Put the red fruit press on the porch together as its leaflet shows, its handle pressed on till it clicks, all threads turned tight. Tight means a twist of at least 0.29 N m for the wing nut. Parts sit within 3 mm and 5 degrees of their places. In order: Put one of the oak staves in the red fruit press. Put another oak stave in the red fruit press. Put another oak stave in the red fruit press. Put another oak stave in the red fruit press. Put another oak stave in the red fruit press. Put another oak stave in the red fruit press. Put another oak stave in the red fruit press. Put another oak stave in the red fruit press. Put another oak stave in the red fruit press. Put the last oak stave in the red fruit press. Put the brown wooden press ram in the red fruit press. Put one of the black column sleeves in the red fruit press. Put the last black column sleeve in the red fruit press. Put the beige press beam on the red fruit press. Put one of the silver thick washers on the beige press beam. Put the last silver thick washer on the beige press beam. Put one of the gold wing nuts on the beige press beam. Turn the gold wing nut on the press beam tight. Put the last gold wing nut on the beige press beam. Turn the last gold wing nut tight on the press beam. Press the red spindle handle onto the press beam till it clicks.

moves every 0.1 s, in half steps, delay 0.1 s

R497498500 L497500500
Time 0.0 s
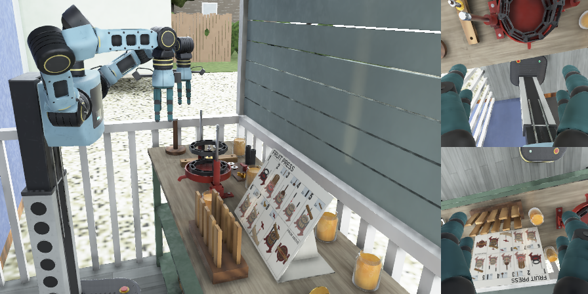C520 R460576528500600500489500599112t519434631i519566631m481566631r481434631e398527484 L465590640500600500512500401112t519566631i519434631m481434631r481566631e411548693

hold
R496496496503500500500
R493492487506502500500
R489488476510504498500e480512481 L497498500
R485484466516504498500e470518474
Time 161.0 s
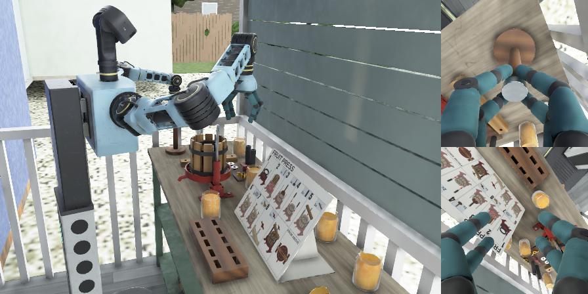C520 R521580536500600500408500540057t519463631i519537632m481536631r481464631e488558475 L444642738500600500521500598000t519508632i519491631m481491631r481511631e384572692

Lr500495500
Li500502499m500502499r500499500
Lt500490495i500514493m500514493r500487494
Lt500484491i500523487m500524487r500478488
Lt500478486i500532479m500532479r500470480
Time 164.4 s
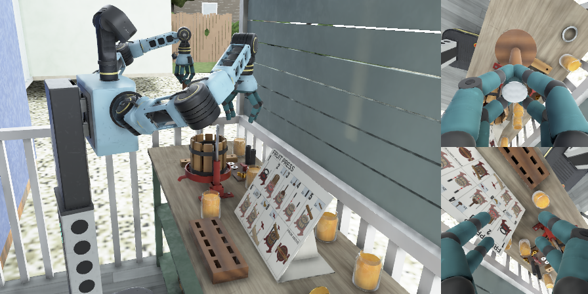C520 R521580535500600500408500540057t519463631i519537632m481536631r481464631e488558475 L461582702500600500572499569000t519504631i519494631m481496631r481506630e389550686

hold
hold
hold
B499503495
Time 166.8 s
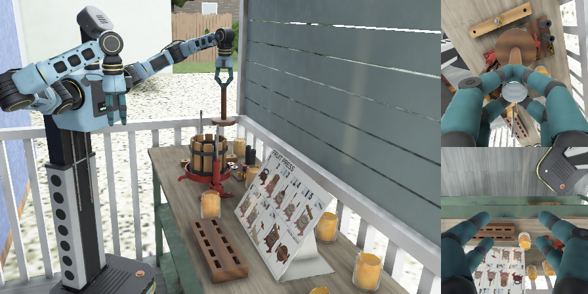C520 R419580524500600500473500596057t519463631i519537632m481536631r481464631e348558513 L510582675500600500599500488000t519504631i519494631m481496631r481506630e455550721

B490531451
B491526459
B492520469
B494514478
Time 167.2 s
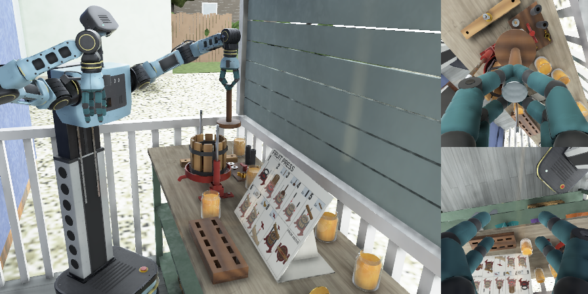C520 R404580531500600500487500599057t519463631i519537632m481536631r481464631e334558528 L515582668500600499597500474000t519504631i519494631m481496631r481506630e465550721

B497508487
hold
hold
hold
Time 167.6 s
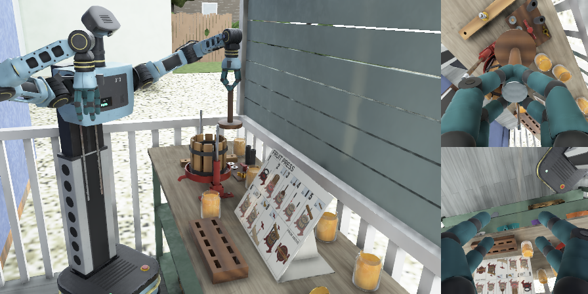C520 R400580533500600500490500600057t519463631i519537632m481536631r481464631e331558531 L516582666500600499596500471000t519504631i519494631m481496631r481506630e467550721

hold
hold
L480496486500506500500
L462498461500514500500
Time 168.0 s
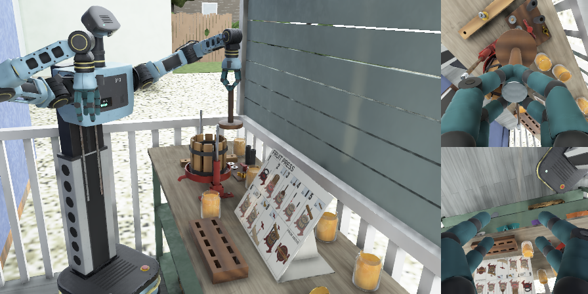C520 R400580532500600500490500599057t519463631i519537632m481536631r481464631e331558531 L516582666500600500596500471000t519504631i519494631m481496631r481506630e467550721

L436498431500528500500
L418498409500542500500
L407496398500550500500
L404496398500552500500e504476449
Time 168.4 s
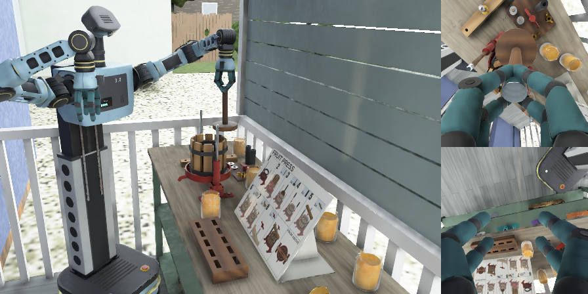C520 R401580532500600500490500599057t519463631i519537632m481536631r481464631e331558531 L505582653501600500589500454000t519504631i519494631m481496631r481506630e468548716

L417496416499540501500
L436496437499528501500
L462498464
hold
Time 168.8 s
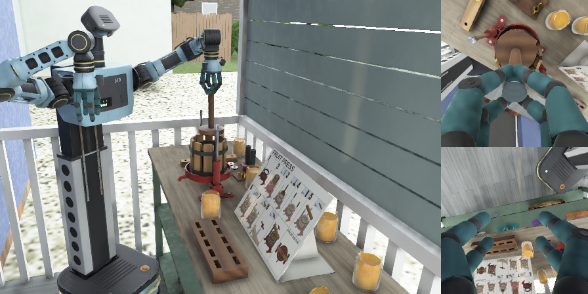C520 R400580532500600500490500599057t519463631i519537632m481536631r481464631e331558531 L492581639501600500576500435000t519504631i519494631m481496631r481506630e468545709

L496498499499502501500
hold
hold
L497514492501500501500
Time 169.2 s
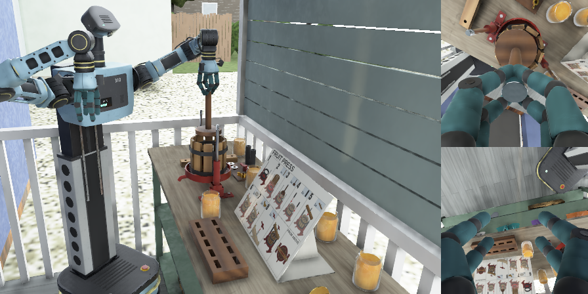C520 R400580532500600500490500599057t519463631i519537632m481536631r481464631e331558531 L491581638500600500575500434000t519504631i519494631m481496631r481506630e469545709

L495532482
L495558482503500503500
L497578492500500503500
L499590499
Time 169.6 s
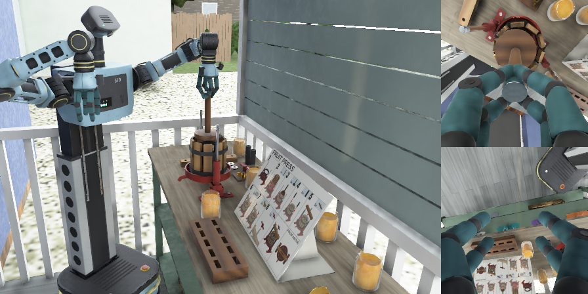C520 R400580532500600500490500599057t519463631i519537632m481536631r481464631e331558531 L491586635499600501575502434000t519504631i519494631m481496631r481506630e470546707

L499596504
L499598504e510528507
L497602506
L499596504r500473482
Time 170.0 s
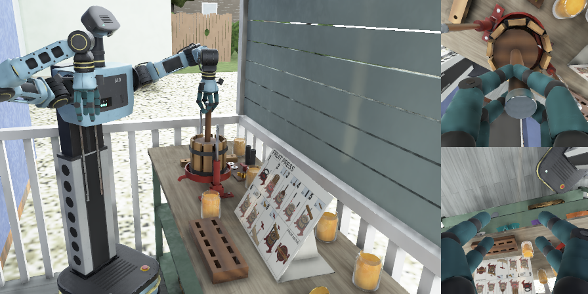C520 R400580532500600500490500599057t519463631i519537632m481536631r481464631e331558531 L491605634498600501575502434000t519504631i519494631m481496631r481506630e472553708

L499590507
L499576507t499479488
L497574511
L503500506497500500500
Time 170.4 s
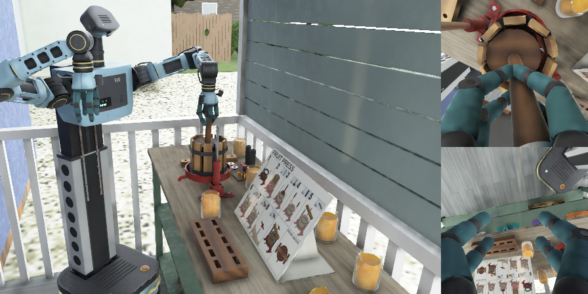C520 R400580532500600500490500600057t519463631i519537632m481536631r481464631e331558531 L491613633499600501575502434000t519504630i519494631m481496631r481506630e473555708

hold
hold
hold
hold
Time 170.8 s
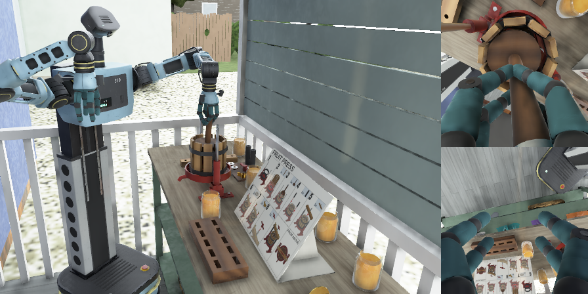C520 R400580532500600500490500599057t519463631i519537632m481536631r481464631e331558531 L491613634498600501575502434000t519504631i519494631m481496631r481506630e473555708

L500500503
L501496501
L503492500
L504492496
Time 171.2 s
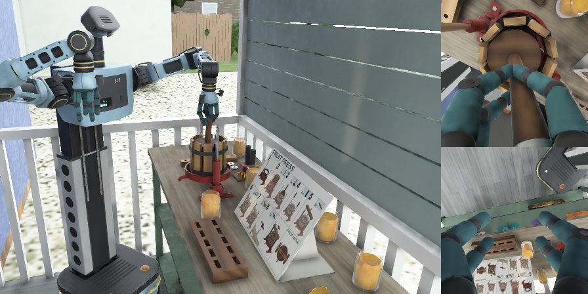C520 R400580532500600500490500599057t519463631i519537632m481536631r481464631e331558531 L492613634498600501575502434000t519504631i519494631m481496631r481506630e473555708

L507492493
hold
L500496497
hold
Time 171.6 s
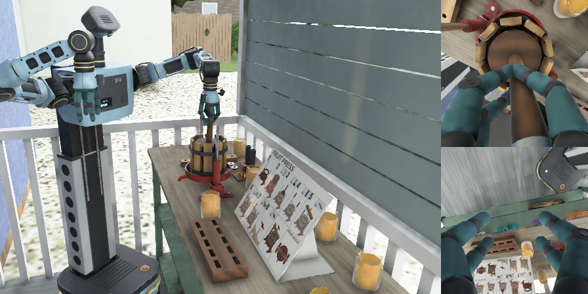C520 R400580532500600500490500599057t519463631i519537632m481536631r481464631e331558531 L493612632498600500575502434000t519504631i519494631m481496631r481506630e473555706

hold
hold
L496510504499500499500
L493524507498500496500
L493538510497500494500
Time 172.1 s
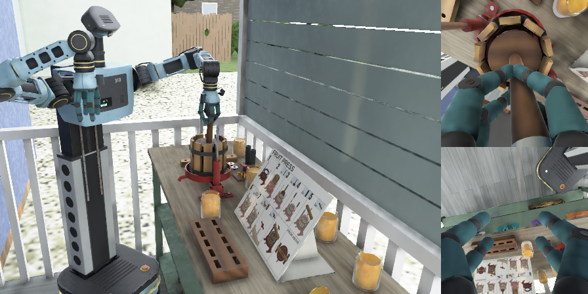C520 R400580532500600500490500599057t519463631i519537632m481536631r481464631e331558531 L493613632499600500575501434000t519504631i519494631m481496631r481506630e473555707

L495546509496500496500
L496554507
L496558504
L497562503
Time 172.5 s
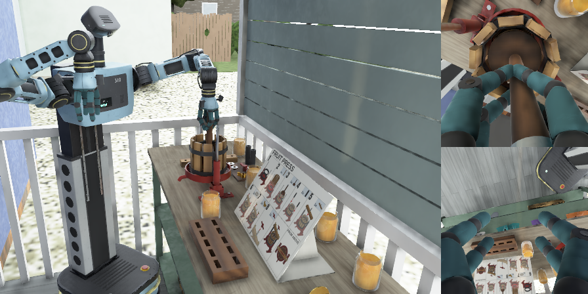C520 R400580532500600500490500599057t519463631i519537632m481536631r481464631e331558531 L492621633501600498575498434000t519504631i519494631m481496631r481506630e474559709

L497562503e507516490
L499556501
L499546501
L497540503
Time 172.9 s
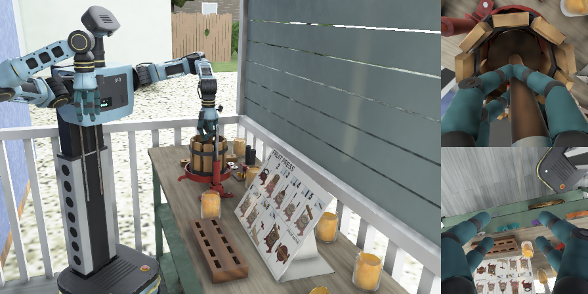C520 R400580532500600500490500599057t519463631i519537632m481536631r481464631e331558531 L492632633501600498575498434000t519504631i519494631m481496631r481506630e475562708

L497532503
L497522503
hold
hold
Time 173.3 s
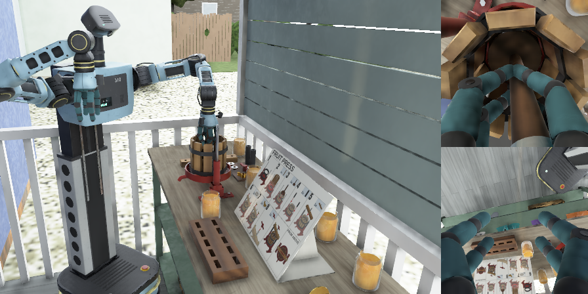C520 R400580532500600500490500599057t519463631i519537632m481536631r481464631e331558531 L492638633501600498575498434000t519504631i519494631m481496631r481506630e476563707

hold
L499504501
L499510501
L499514501
L499510501
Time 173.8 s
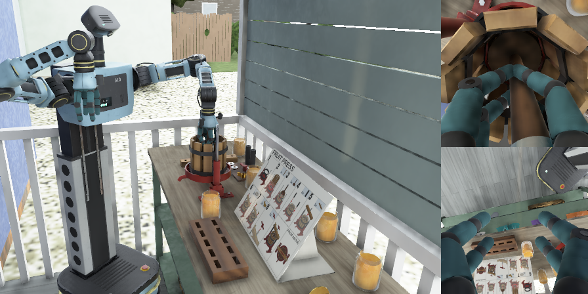C520 R400580532500600500490500599057t519463631i519537632m481536631r481464631e331558531 L492639633501600498575498434000t519504631i519494631m481496631r481506630e476564707

L499506501
L499500501
hold
hold
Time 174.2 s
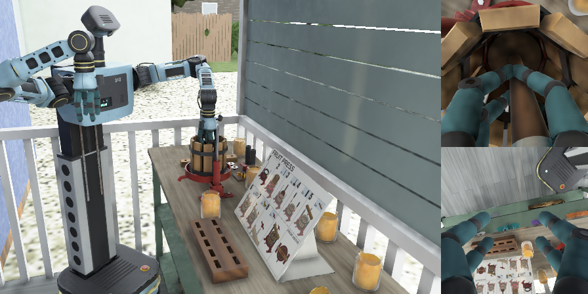C520 R400580532500600500490500599057t519463631i519537632m481536631r481464631e331558531 L492641633501600498575498434000t519504631i519494631m481496631r481506630e476564707

hold
L499498501t499480488m500528481
Lt499489493i500520488m500518488r500483489
Lt499507499i500499497m500497498r500503498
Lt499520500i500483500m500481500r500517501
Lt499521500i500481500m500479501r500519501
Lt499520501i500483502r500521502
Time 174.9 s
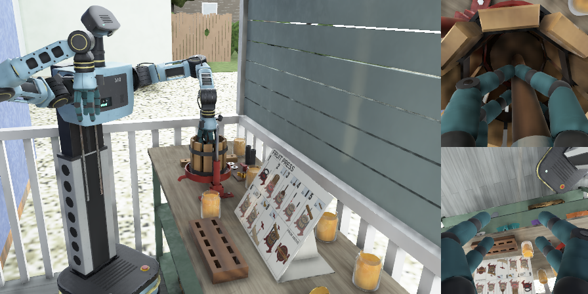C520 R400580532500600500490500599057t519463631i519537632m481536631r481464631e331558531 L492641633501600498575498434010t519514630i519488630m481488630r481512629e476564707

Lt500512500r500515501
Lt500502500r500504500
Lt500497500m500499500r500499500
Li500499500r500497500
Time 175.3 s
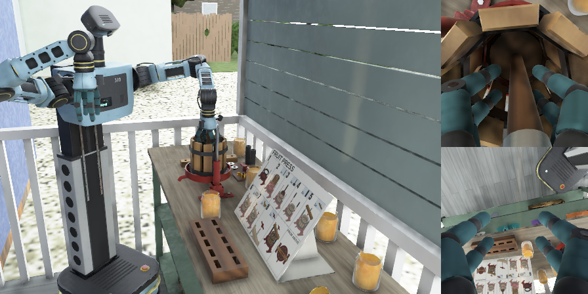C520 R400580532500600500490500599057t519463631i519537632m481536631r481464631e331558531 L492641633501600498575498434037t518529631i519476631m481475631r481528631e476564707

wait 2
Lr500499500
hold
L499496501t500505500i500495500m500495500r500505500
L500488503503500500500r500505500
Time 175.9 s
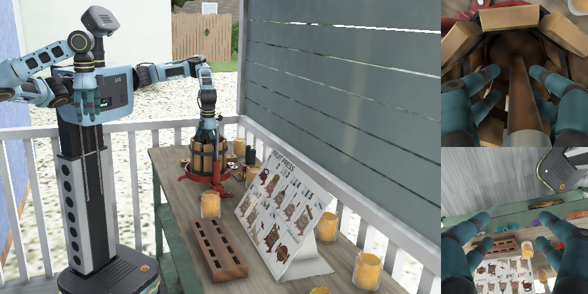C520 R400580532500600500490500599057t519463631i519537632m481536631r481464631e331558531 L492641633501600498575498434036t518526631i519474631m481474631r481526631e476564707

L501476501
L501458501
L500444500501500501500
L499434501
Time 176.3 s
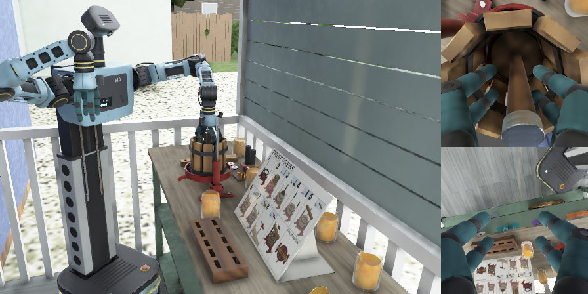C520 R400580532500600500490500599057t519463631i519537632m481536631r481464631e331558531 L492635633501600499575499434044t518530631i519470631m481470631r481530631e475562707

L499430501
L499428501
L499428501
L499432501e491472497
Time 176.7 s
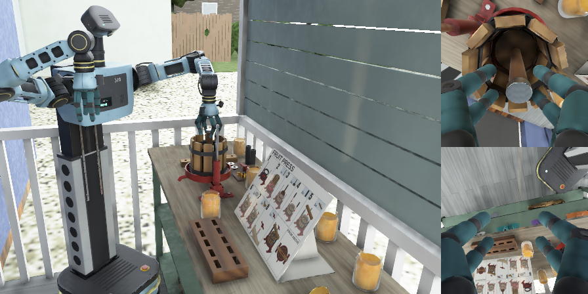C520 R400580532500600500490500599057t519463631i519537632m481536631r481464631e331558531 L492622633501600499575499434044t518530631i519470631m481470631r481530631e474558708

L499442501
L499462501
hold
hold
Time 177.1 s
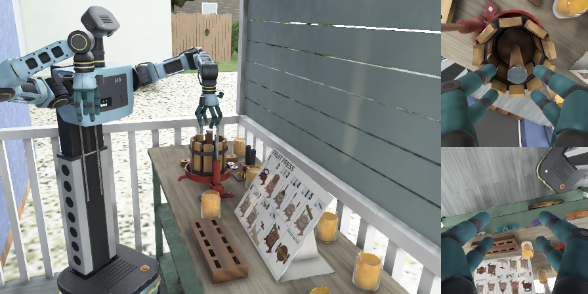C520 R400580532500600500490500599057t519463631i519537632m481536631r481464631e331558531 L492615633500600500575499434044t518530631i519470631m481470631r481530631e473555708

hold
L503512500t500495500i500506500m500505500r500494500
L506524500t500490500r500490500
L506534500t500496500m500505500r500495500
L501538501t500496500i500506500m500505500r500495500
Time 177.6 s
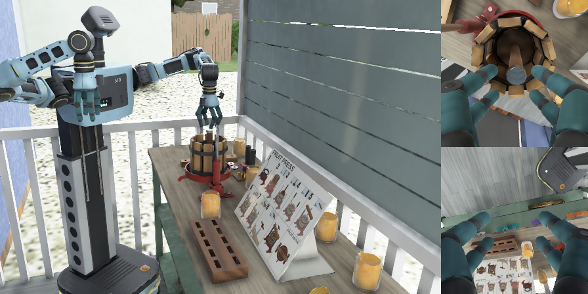C520 R400580532500600500490500599057t519463631i519537632m481536631r481464631e331558531 L493616633500600500575500434036t518526631i519473631m481473631r481526631e474556707

L500540503t500497500m500505500r500497500
L497538503t501500500i500502499m500501500r500499500
L499524501t500494499i500509497m500509498r500491498
L499510501t500500501i500502500m500501500r500499500
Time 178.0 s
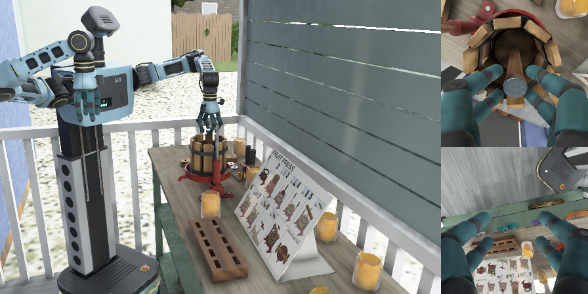C520 R400580532500600500490500599057t519463631i519537632m481536631r481464631e331558531 L493624633500600500575500434027t519522631i519479631m481478631r481521631e475559707

Lt500492498i500512497m500512497r500489497
Lt500501501i500497501m500499501r500502501
Lt500501500
Lt500497501i500501502m500502502r500498502
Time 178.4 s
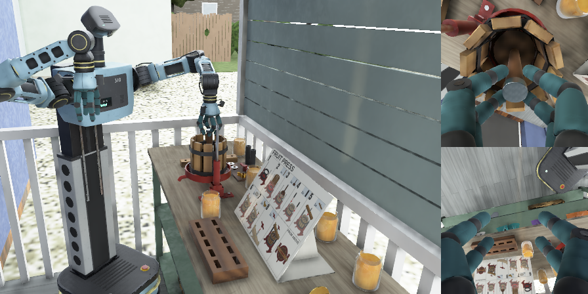C520 R400580532500600500490500599057t519463631i519537632m481536631r481464631e331558531 L493625633500600500575500434015t519517630i519486629m481485630r481515630e475559707

Li500503501m500503501r500497501
L500500503m500505500r500495500
Lt500495500i500505500m500506500r500494500
Lt500495500i500505500m500506500r500494500
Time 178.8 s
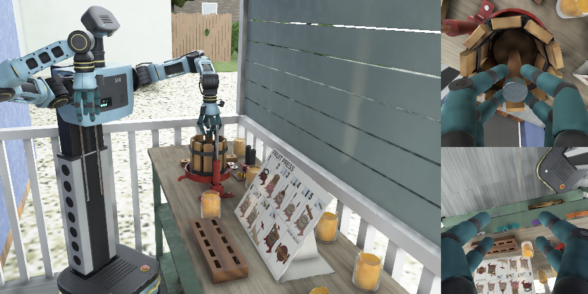C520 R400580532500600500490500599057t519463631i519537632m481536631r481464631e331558531 L493625633500600500575500434012t519514631i519486631m481486631r481514631e475559707

Lt500495500i500505500m500505500r500495500
Lt500495500i500505500m500501500r500500499
Lt500495500i500505500
Lt500495500i500505500
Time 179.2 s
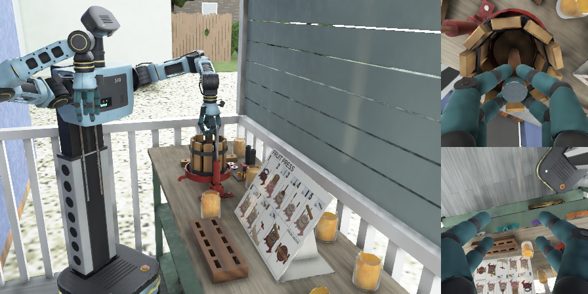C520 R400580532500600500490500599057t519463631i519537632m481536631r481464631e331558531 L493625633500600500575500434001t519508631i519491631m481490632r481510631e475559707

Lt500497498i500506497m500508497r500492497
L497500503t500492495i500513493m500516493r500484494
Lt500492495i500514492m500517492r500483493
Lt500490494i500516491m500517491r500483492
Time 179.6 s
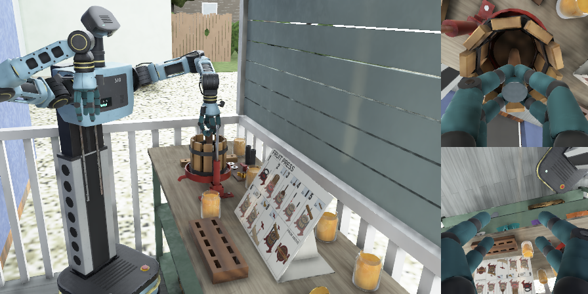C520 R400580532500600500490500599057t519463631i519537632m481536631r481464631e331558531 L493625633500600500575500434000t519506630i519494630m481494630r481507630e475559707

L499498501t500488494i500518490m500519490r500482491
Lt500487494i500520489m500520489r500481490
hold
L499500501
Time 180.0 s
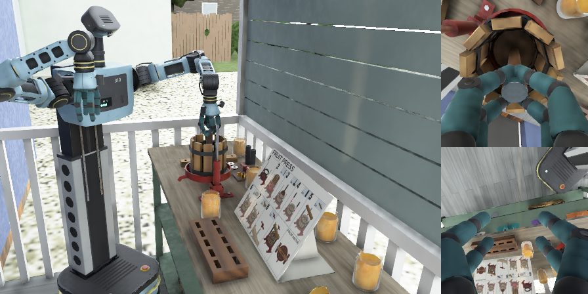C520 R400580532500600500490500599057t519463631i519537632m481536631r481464631e331558531 L493625633500600500575500434000t519505630i519494630m481495630r481506630e475559707

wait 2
L499490501
L499484501
L499484501t499487493i500521488m500521488r500479489
Li500520489m500520489r500481490
L497494503
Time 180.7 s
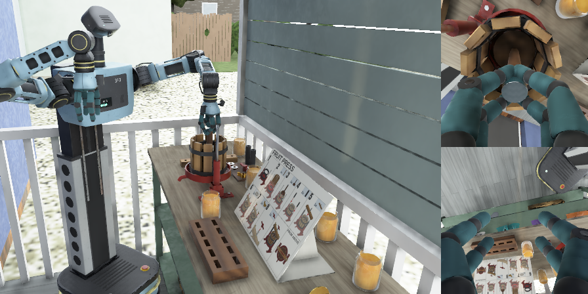C520 R400580532500600500490500599057t519463631i519537632m481536631r481464631e331558531 L493623633500600500575500434000t519505630i519494630m481495630r481505630e474559707

Lt500486492i500523486m500523486r500478487
Lt500484491i500525484m500525484r500476485
Lt500482489i500528481m500528481r500473482
L494502503
L489504503
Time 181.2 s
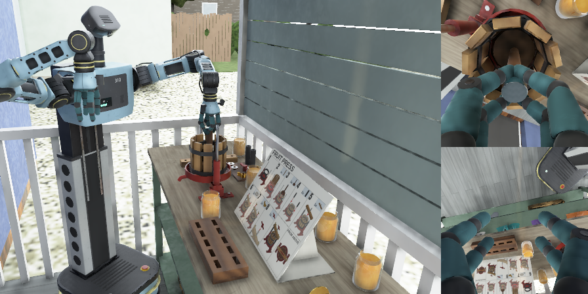C520 R400580532500600500490500599057t519463631i519537632m481536631r481464631e331558531 L493623633500600500575500434000t519505629i519495630m481495630r481505630e474558707

L489506503t499483490
L494506503499500501500
L497506503
L499506501
